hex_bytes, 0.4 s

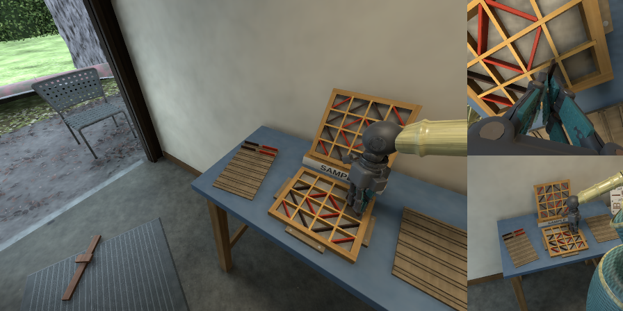R 361 539 396, 1 99 -11, 99 0 15, 5. Base. Camera 608, -3 64 77, 100 4 0

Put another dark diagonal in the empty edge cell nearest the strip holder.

7998568468237FB854FFF800800800
